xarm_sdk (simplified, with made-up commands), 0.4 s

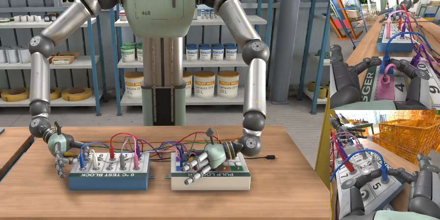R 594 -255 94, 58 78 -24, 81 -59 1, 10, tips 0 -16 129, 23 78 145, 0 11 131, -23 78 145. L 593 84 80, 8 -97 -24, -99 -5 -11, 16, tips 0 19 129, 23 -97 134, 0 -15 130, -23 -95 135. Base. Camera 1563 67 671, -92 -3 -38, -3 100 -2
right.set_servo_cartesian([594.1, -255.2, 94.3, 177.8, -76.4, 55.8])
right.set_gripper_position(67)
right.move_thumb(0.0, -16.4, 129.1)
right.move_index(23.0, 78.1, 145.1)
right.move_middle(0.0, 11.2, 131.1)
right.move_ring(-23.0, 77.7, 145.2)
left.set_servo_cartesian([592.5, 83.8, 79.7, -155.6, -74.6, -110.5])
left.set_gripper_position(107)
left.move_thumb(0.0, 18.6, 129.2)
left.move_index(23.0, -96.7, 134.0)
left.move_middle(0.0, -14.9, 129.8)
left.move_ring(-23.0, -95.0, 135.4)
base.move(0.0, 0.0, 0.0)

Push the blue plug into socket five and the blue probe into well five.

right.set_servo_cartesian([594.2, -253.7, 96.1, 177.3, -76.4, 56.3])
right.set_gripper_position(187)
right.move_thumb(0.0, -25.0, 128.9)
right.move_index(23.0, 92.1, 137.1)
right.move_middle(0.0, 21.6, 131.1)
right.move_ring(-23.0, 92.7, 136.2)
left.set_servo_cartesian([592.4, 84.3, 81.9, -154.3, -74.5, -111.9])
left.set_gripper_position(185)
left.move_thumb(0.0, 24.4, 128.1)
left.move_index(23.0, -102.8, 129.0)
left.move_middle(0.0, -20.9, 130.8)
left.move_ring(-23.0, -102.2, 129.0)
